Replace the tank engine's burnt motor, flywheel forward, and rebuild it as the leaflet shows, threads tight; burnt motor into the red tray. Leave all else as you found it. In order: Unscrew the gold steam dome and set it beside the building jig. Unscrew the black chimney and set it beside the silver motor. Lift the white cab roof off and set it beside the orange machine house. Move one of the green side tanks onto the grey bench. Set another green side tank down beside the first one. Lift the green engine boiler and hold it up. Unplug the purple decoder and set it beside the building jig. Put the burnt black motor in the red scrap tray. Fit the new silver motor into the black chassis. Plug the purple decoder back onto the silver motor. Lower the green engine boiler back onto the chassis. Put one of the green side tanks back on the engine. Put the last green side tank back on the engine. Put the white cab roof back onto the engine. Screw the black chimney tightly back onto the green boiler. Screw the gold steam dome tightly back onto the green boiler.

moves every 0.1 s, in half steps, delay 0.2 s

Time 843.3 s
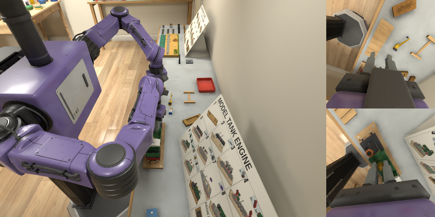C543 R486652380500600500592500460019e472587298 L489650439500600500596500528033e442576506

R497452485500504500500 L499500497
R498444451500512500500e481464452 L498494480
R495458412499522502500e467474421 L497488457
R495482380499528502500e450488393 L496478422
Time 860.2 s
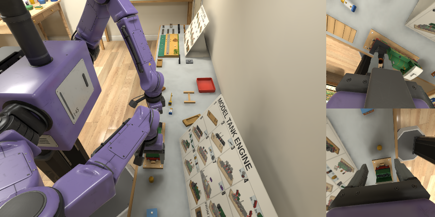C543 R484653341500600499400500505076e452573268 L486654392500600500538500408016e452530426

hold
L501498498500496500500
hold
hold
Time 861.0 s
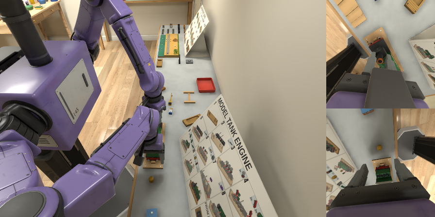C543 R483653341500600500400500505076e452573268 L486653392500600500568500426029e449529420

L499502502500648500500e543516566
L499500502500652500500
L500500500500652500500
L500500500500650500500e543534573
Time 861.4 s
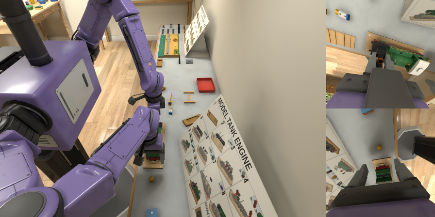C543 R484653341500600500400500505076e452573267 L486654392500600500494500400026e455531430

L500500500500650500500
L500500500500650500500
L500500500500652500500e539550568
L500500500498652499500
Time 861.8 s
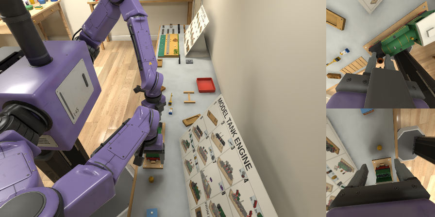C543 R484653341500600500400500505076e452573267 L486653392500600500418500442026e462536442

L500500500498652499500
L500500500500652500500e530556556
L500500500500652500500
L500500500500650500500
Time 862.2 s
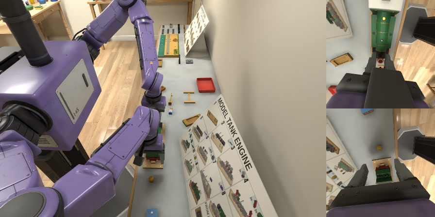C543 R484653341500600500400500505076e452573267 L486653392500600500404500528026e469544454

L500500500500650500500e520556541
L500500500500650500500
L500502500498652499500
L500502500498652499500e512552532
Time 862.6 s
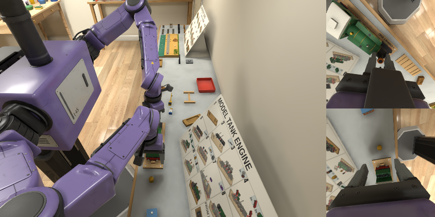C543 R484653341500600500400500505076e452573267 L486653392500600501461499592026e473554461

L499500502500652500500
L499500502500652500500e509552524
L500500500500652500500
L500500500499644502500
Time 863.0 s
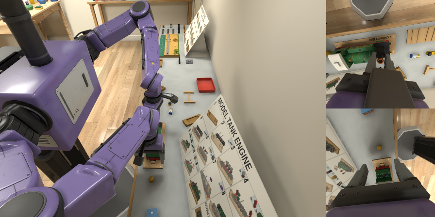C543 R484653341500600500400500505076e452573268 L486653392500600500548499588026e475563467

L500500500500602500500
L500500500500554500500
hold
hold
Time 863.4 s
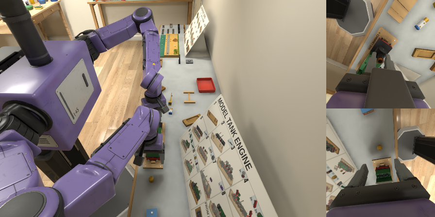C543 R484653341500600500400500505076e452573268 L487653392500600501595500531026e476570470

hold
hold
L500500500500462500474e499498502
L500500500500424500500
L500500500500384500500
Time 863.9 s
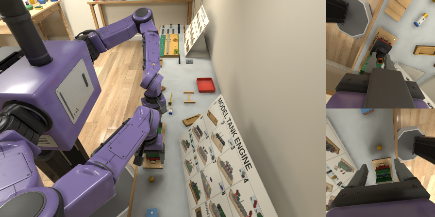C543 R484653341500600500400500505076e452573268 L487653392500600501596500528026e476570470

L500500500500364500500e494458483
L500500500500352500500
L500500500500348500500e491454479
L500500500500348500500
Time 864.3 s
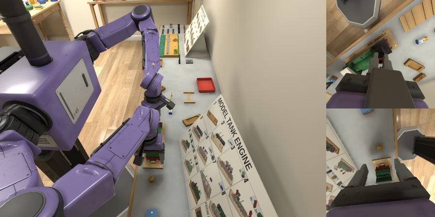C543 R483653341500600499400500505076e452573268 L486653392500600500567500574016e476566468

L500500500500348500500
L500500500500348500500e485448466
L500500500502348501500
L500500500502348501500e482448460
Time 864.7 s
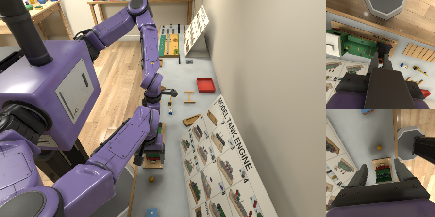C543 R484653341500600499400500505076e452573268 L486653392500600500484500599016e474557464

L500500500502348501500
L500500500502348501500
L500500500502348501500e470446444
L500500500502348501500
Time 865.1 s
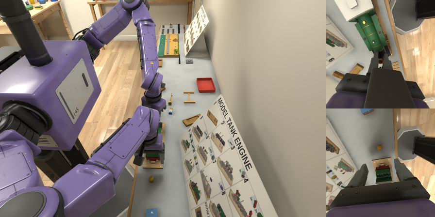C543 R484653341500600499400500505076e452573268 L486653391500600500413500549016e471548457

L500500500502348501500
L500498500500348500500e462454433
L500498500500348500500
L500498500500348500500
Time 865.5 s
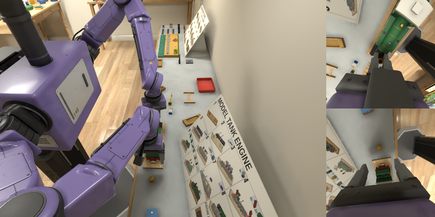C543 R484653341500600499400500505076e452573268 L486653392500600500407500463016e465539447

L500498500502348501500
L502498501502348501500e456474431
L502498501503348499500
L502498501501348498500
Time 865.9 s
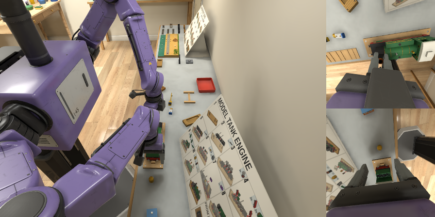C543 R484653341500600499400500505076e452573268 L486653392500600500472499404016e458532435

L502498501501356498500e461488439
L502498501501398498500
hold
L500498500500484500500
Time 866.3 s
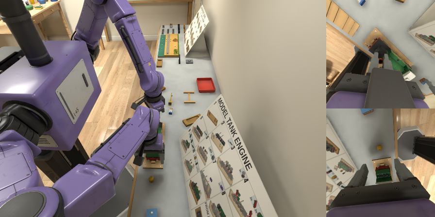C543 R484653341500600499400500505076e452573268 L486653392500600500557500418016e451529424

hold
hold
hold
L500498500500500500500
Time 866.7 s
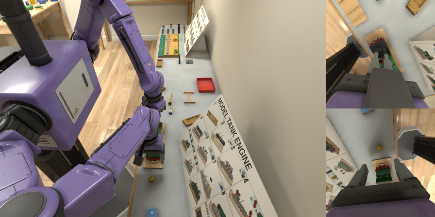C543 R484653341500600499400500505076e452573268 L486653392500600500574500433016e449529421

L500498500500520500514
L500498500500556500510
L500500500500596500500
L500502500500626500500
L500502500500642500500e539516564
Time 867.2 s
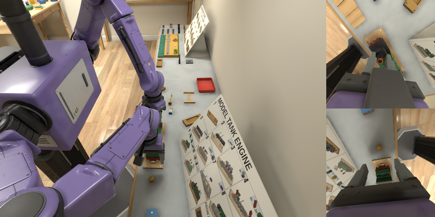C543 R484653341500600500400500505076e452573268 L486653392500600500567500425025e450529423

L500500500500650500500
L500500500500652500500
L499500502500652500500e543532573
L499500502500650500500
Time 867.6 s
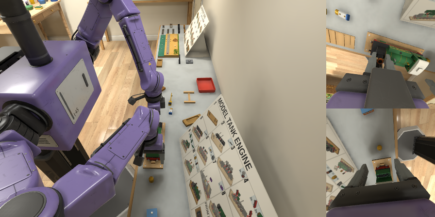C543 R484653341500600500400500505076e452573267 L486653392500600500483500401026e458532435

L500500500500650500500
L500500500500650500500e541548569
L500500500500652500500
L500500500500652500500
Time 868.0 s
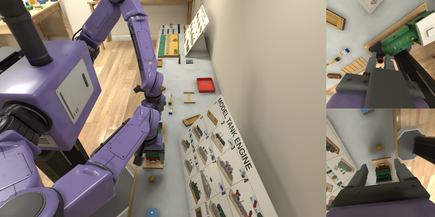C543 R484653341500600500400500505076e452573267 L486653392500600500418500442026e464537444

L500500500498652499500e530556556
L500500500498652499500
L500500500498652499500e524558551
L500500500500650500500
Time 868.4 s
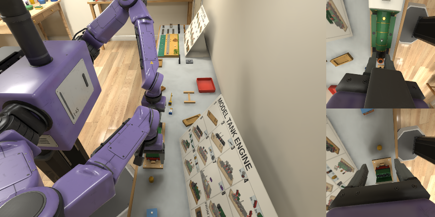C543 R484653341500600500400500505076e452573267 L486653392500600500404500528026e470546455

L500500500500650500500e519558536
L500500500500652500500
L499502502498652499500
L499500502498652499500e511552529
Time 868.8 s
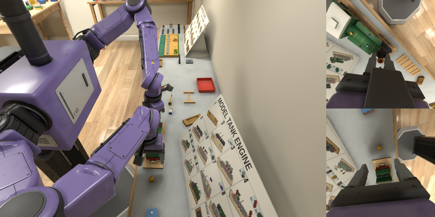C543 R484653341500600500400500505076e452573268 L487653392500600500461500592026e473555463

L497500501498652499500
L500500500500652500500e509552524
L500502500500652500500
L500502500500624500500
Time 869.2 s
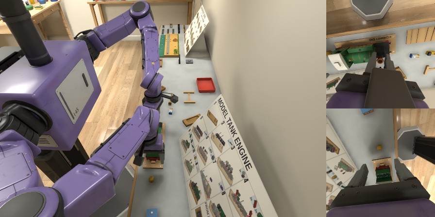C543 R484653341500600500400500505076e452573268 L486653392500600500548500588026e475564468

L500500500500578500500
hold
hold
hold
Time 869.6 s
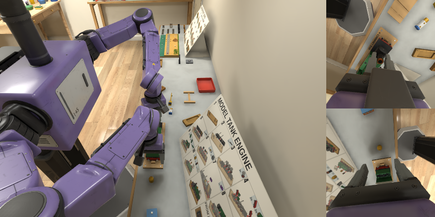C543 R484653341500600500400500505076e452573268 L486653392500600500595500531026e476571470

hold
L500500500500462500474e499494497
L500500500500422500500
L498500499500384500500
